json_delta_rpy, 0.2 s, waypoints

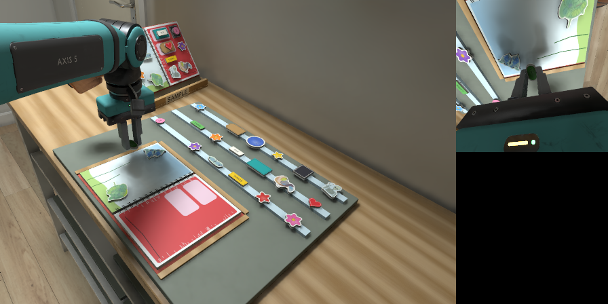R 664 338 71, 1 0 -100, -100 8 -1, 19. Camera 345 -199 492, 64 50 -59, 66 -74 9

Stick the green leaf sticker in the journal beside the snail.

{"arm": {"position": {"x": -60.6, "y": -4.8, "z": -3.1}, "rotation": {"roll": 0.0, "pitch": 0.5, "yaw": 0.0}, "grip": 0.00}}
